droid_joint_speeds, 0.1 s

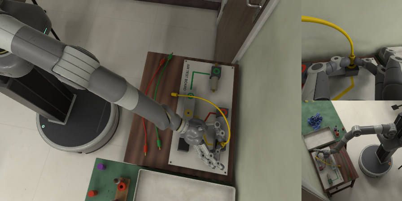R joints 17 82 12 67 6 -45 92, 938 -137 77, 94 -12 -33, -13 -99 0, 8, tips 0 -16 158, 30 94 176, 0 15 162, -30 94 176. Torso joints 872. Camera 714 -340 1008, -11 33 -94, 97 23 -3

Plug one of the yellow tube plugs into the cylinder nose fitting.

[0.00, 0.03, 0.00, -0.03, -0.01, 0.01, 0.00, 1.00, 0.000, 0.000, 0.000, 0.000, 0.000, 0.000, 0.000, 0.000, 0.000, 0.000, 0.000, 0.000, 0.000]
